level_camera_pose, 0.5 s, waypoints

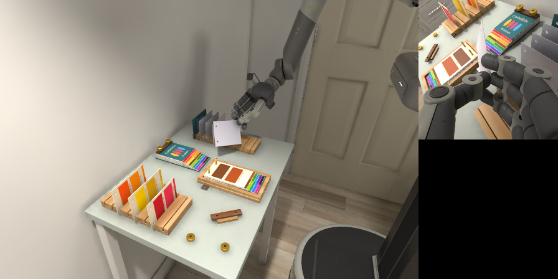R 111 475 895, -66 53 -53, -39 36 85, 0, tips 0 -7 174, 30 -1 174, 0 11 178, -30 -3 173. Base. Camera 599, 0 53 85, 100 1 0
R528619474434553447461536585000t500500500i500500500m500500500r500500500 B500500500

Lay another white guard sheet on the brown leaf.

R531624457425541449493572569000t500515492m500483493
